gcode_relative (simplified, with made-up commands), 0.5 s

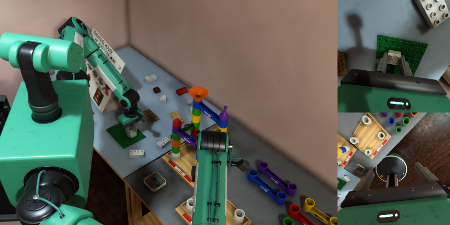R 484 -131 367, 0 0 -100, 0 -100 0, 110. L 256 500 25, 1 0 -100, -83 -56 -1, 30. Base. Camera 308 -762 1234, 7 75 -65, 100 -8 2

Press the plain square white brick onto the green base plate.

T1 G91 G1 X0.2 Y1.6 Z0.0
T2 G91 G1 X0.3 Y0.6 Z9.5 A0.1 B0.0 C0.0 S41.3
M100 (base) -0.1 -0.3 0.0
